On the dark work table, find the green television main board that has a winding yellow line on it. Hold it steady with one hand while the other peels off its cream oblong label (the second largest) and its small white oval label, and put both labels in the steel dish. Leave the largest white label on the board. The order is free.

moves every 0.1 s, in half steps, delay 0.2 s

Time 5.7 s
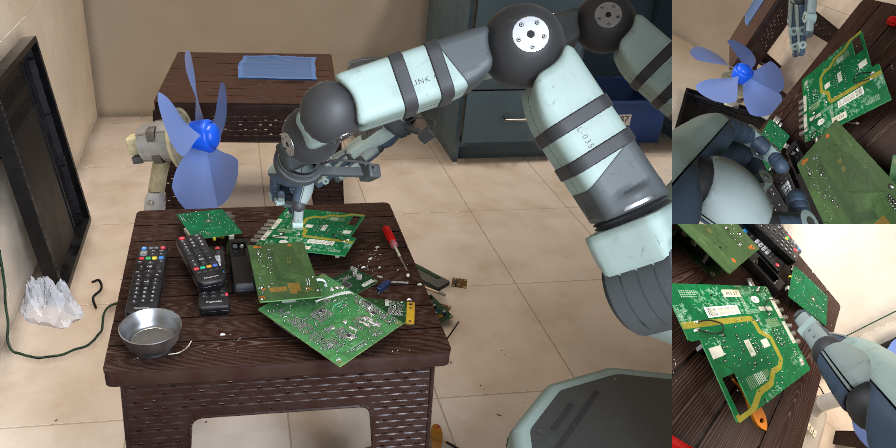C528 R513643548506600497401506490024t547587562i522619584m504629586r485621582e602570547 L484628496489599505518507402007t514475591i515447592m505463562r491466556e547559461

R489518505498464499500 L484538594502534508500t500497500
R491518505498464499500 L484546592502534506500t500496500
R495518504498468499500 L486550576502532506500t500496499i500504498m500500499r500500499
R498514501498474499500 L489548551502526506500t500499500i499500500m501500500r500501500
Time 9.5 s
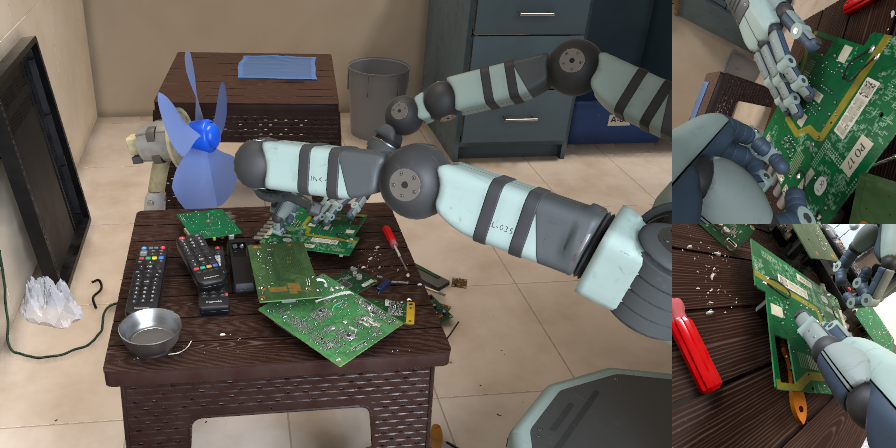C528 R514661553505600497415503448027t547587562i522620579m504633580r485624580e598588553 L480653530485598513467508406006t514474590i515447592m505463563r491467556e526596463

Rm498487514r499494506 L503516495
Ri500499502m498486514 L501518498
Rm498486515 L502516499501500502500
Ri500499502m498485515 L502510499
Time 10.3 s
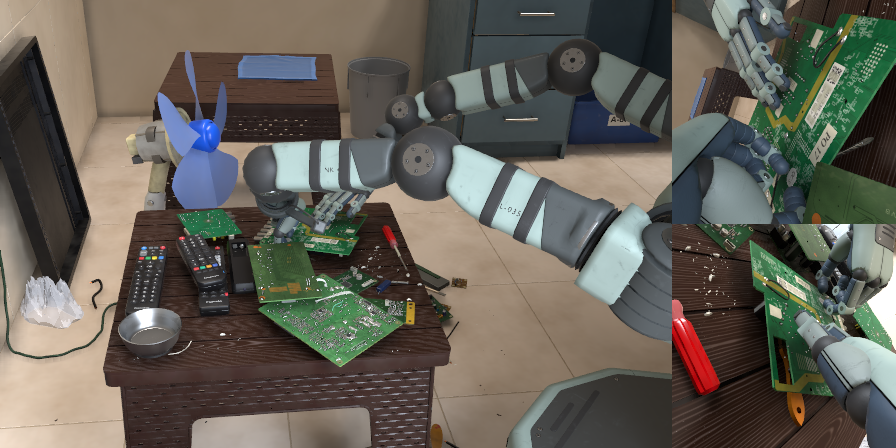C528 R514660553504600497415502448025t547587562i522619581m504631583r485621582e598588553 L480658528481597513469507405006t514474590i515447591m505463563r491467556e529593466

Ri501498503m499483516r500496505 L502510499t501500502
Ri501499501
Ri501500500m499482516r500496504
Rr500497503
Rm499482516
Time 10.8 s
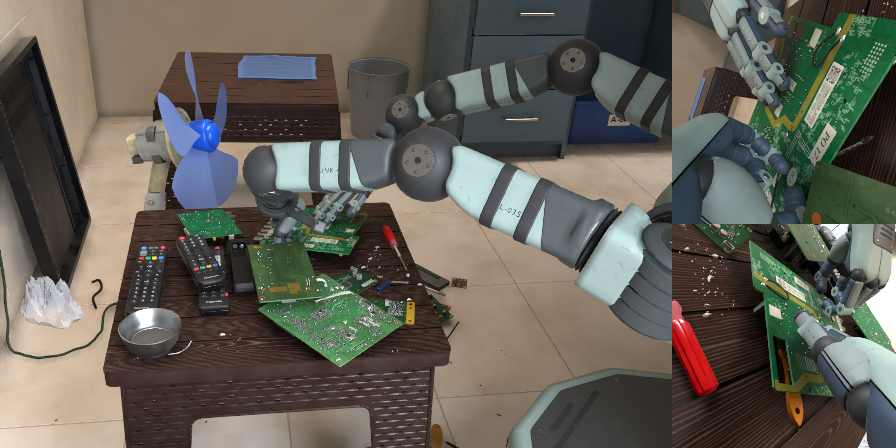C528 R514660553504600497414502448025t547587562i523620582m504630584r485621583e598588553 L480658528481597513469507405006t514474590i515447591m505463563r491467556e528594466

Ri500501500m499481516r500497503 L504510499
Rm498481517
Lt502501502
Ri499499501
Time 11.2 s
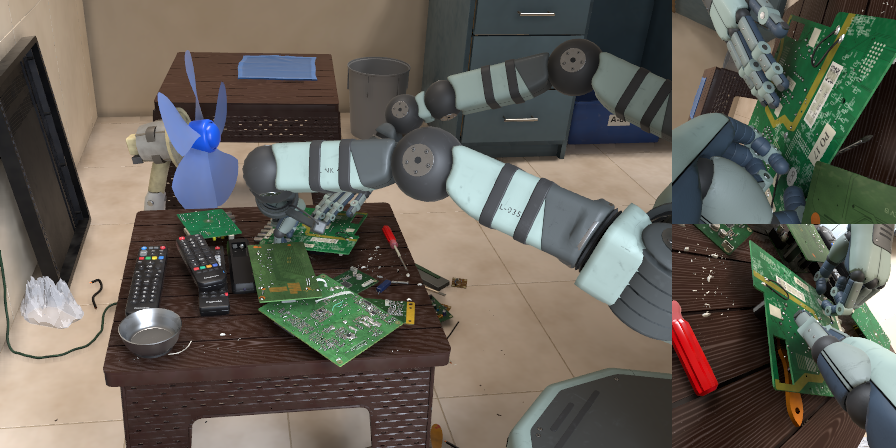C528 R514660553504600497414502448026t547587562i523621581m504630584r485621583e598588553 L480658528481597513469507405006t514473590i515447591m505463563r491467556e529594466

Ri499498502m499480517r500498502 Lt501497501i500504500
Ri499499501
Ri500501500m499479517 Li500499500
Rm499479517 Lt500498500i500499500
Ri500499501 Lt500498500
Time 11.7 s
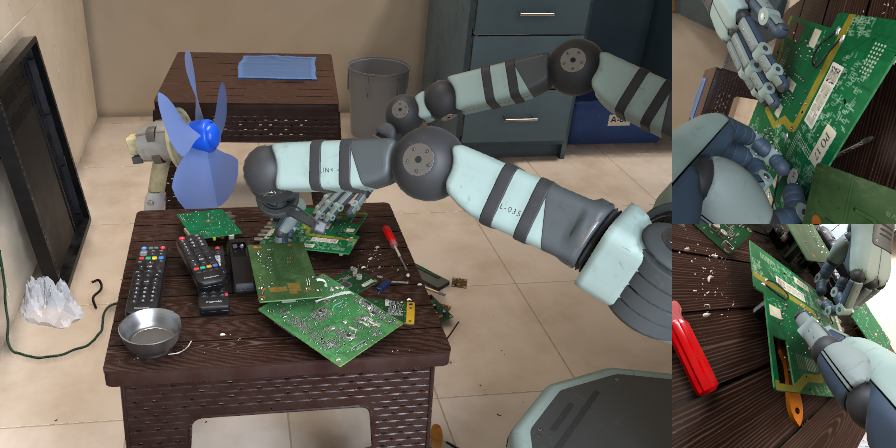C528 R514660553504600497414502448026t547587562i523621581m504630584r485621583e598588553 L480658528481597513469507405002t514471590i515448592m505463563r491467556e529594466

R511520503i500499500m499479518r500499501
Ri499497503 Lt501498501
Ri500501498
R511520503 Lt501498501
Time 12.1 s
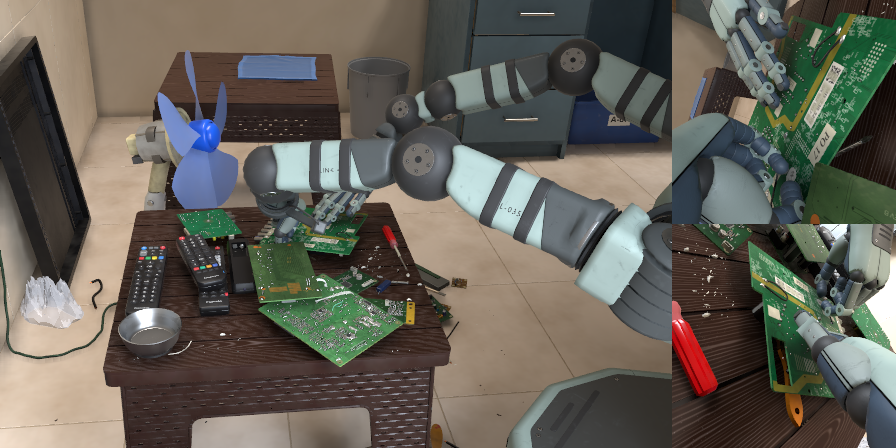C528 R514660553504600497414502448025t547587562i523619583m504629585r485621583e598588553 L480658528481597513469507405001t514469590i515447591m505463563r491467556e529593466

Ri500502497 L502510499
Ri500502497m498479518 Lt500498501
Rm498478518r501500500
Ri499501497 Lt500498501
Ri499501497m498478518 Lt501498501
Ri500501496
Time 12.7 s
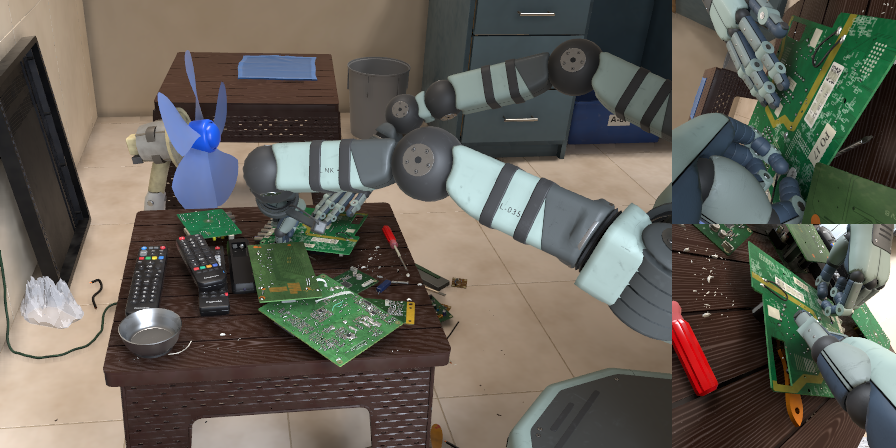C528 R514660553504600497414502448025t547587562i523620582m504630585r485621583e598588553 L480658528481597513469507405000t514466590i515447591m505463563r491467556e529594466

Ri500501496 Lt501501500i500502500m500500499r500500499
Rm499478518 Lt501499498i501504498m500500497r500500498
Ri500499501r500501500 Lt501497498i501505498r500500497
Ri500500502 Lm500500497
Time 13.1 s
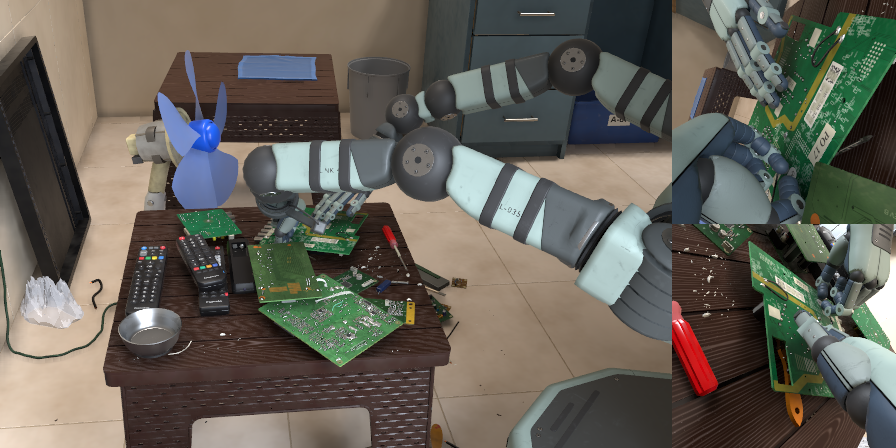C528 R514660553504600497414502448025t547587562i522620580m504630585r486621583e598588553 L480658528481597513469507405000t514465590i515447591m505463562r491467556e529594466

Rr499500500 Lm500500497r500500498
Ri500499502r499500499 Lr500500498
Ri500500501m498477518 Lm500500497r500500498
Rr500500499 Lr500500498
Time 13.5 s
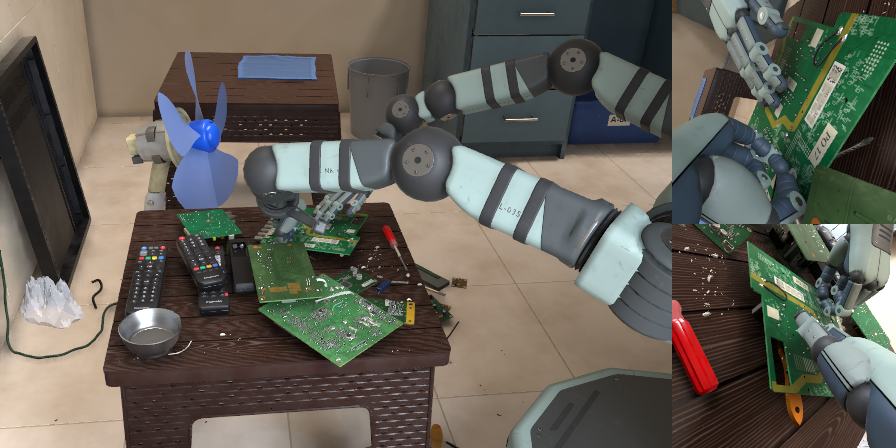C528 R514660554504600496414502448025t547587562i522621581m504630585r486622582e598588553 L480658529481597514469507405000t515462588i515449590m505463559r491466553e529594466

L501502496i500504500m500500498r500500498
Rm498477518r500500501 L501496496m500500498r500499498
Rm498476518 L499492496t500499500m500500498r500499498
L499488496i501505498m500500498
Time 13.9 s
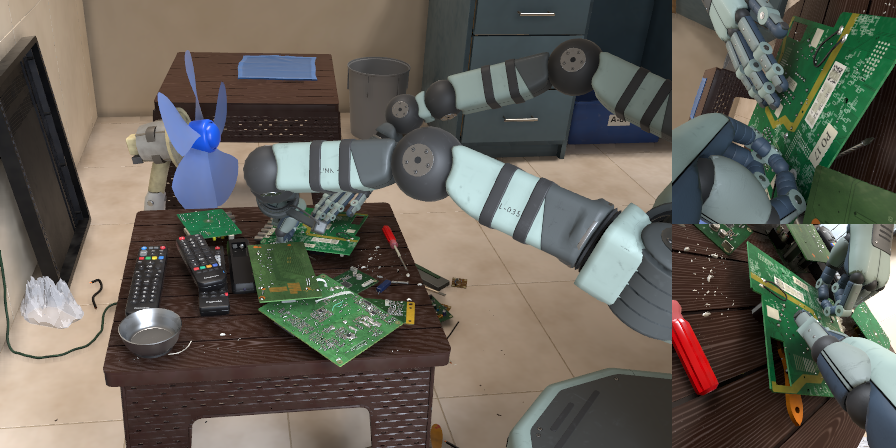C528 R514660553504600496414502448025t547587562i522621581m504629585r485622581e598588553 L480658529482597514469507405000t515462588i515449590m505463556r491466550e529594466

Rm497476518 L502484499t500498500m500499498r500499499
Rr500500499 L502484499t500504502i500499501m500500504r500500503
L500490500t500501503i500502502m500501509r500501507
Rm498476518r500500499 L500494500t500501502i500503501r500501507
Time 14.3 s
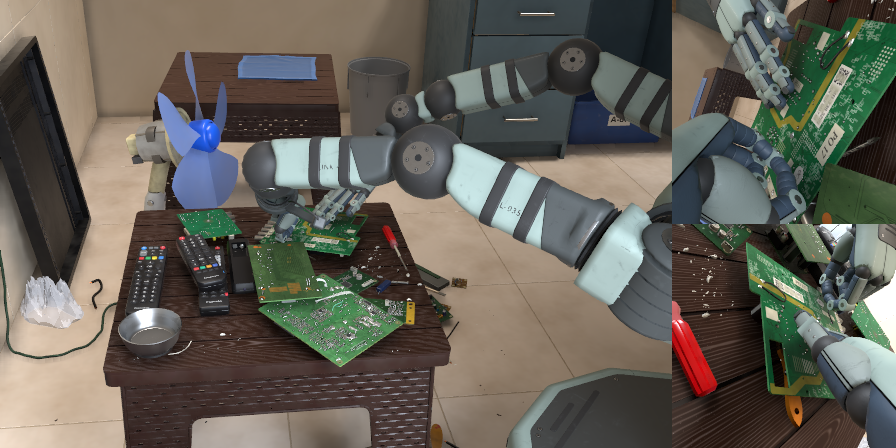C528 R514660553504600496414501448025t547587562i522621582m504629585r485622582e598588553 L480655528482597513469507405000t515462588i516452590m505463553r491465548e529592465

Li501504501m500500505
R502500499500500500500m498475519 Li500502500
Lt500497498i500503498r500500499
Rm499478515 L502500499t501494496i501506496m500500497r500500497
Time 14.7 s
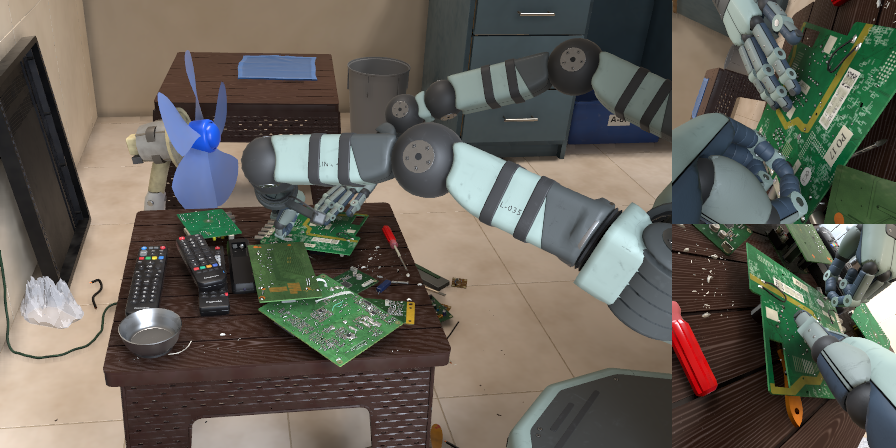C528 R514660553503600496415501448025t547587562i522621582m503628586r485622581e598587554 L480654528482597513469507405000t515464591i516454593m505464562r491466555e529592465

Lt501493496
R507512502m499484510 L502500499t501494497r500500498
R507514502m500486509 Lt500496498i500503498m500500497r500500498
R514528505504502484500m500487509 L502502499t500498499i500501499r500500498
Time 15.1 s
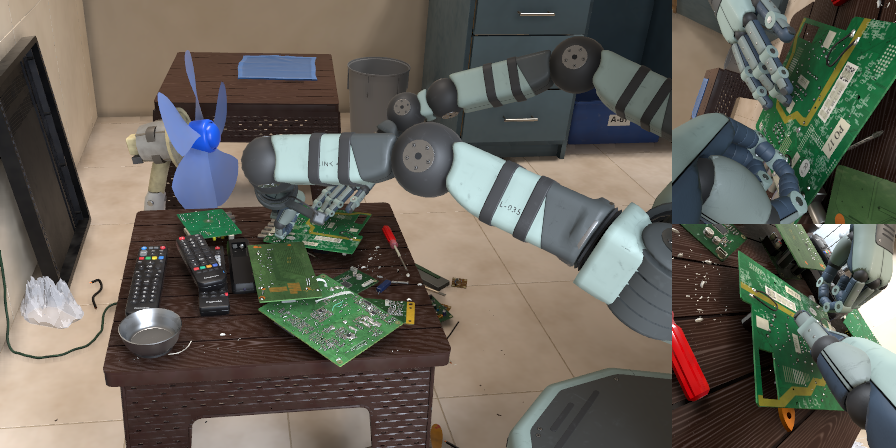C528 R513659553500600495415498448020t547587562i522621582m503619594r485622581e599587554 L480654528482597513469507405000t515463590i516455592m505464560r491466553e529592465

R521542507508504475500m500489508 L499502498t500499499m500500498r500499498
R520542505508504475500m499489508
Rm498488511
R512534497503502482500i500497503
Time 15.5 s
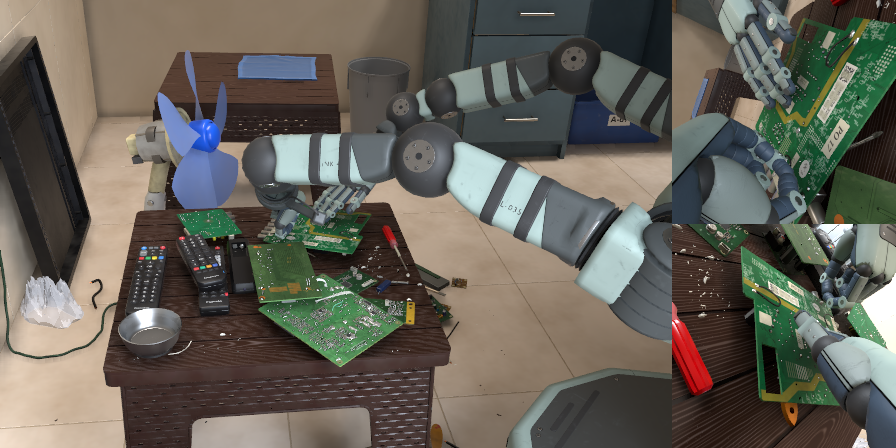C528 R515660554505600497414503449025t547587562i522621582m505628586r485622581e598587553 L480654528481597513469507405000t514463590i516454592m505464557r491466550e528592465

Ri500497503m496484515 L500502500
Ri500498502r500501500 Lr500500501
Ri500499500
Rm495483516r500499501 L498502501
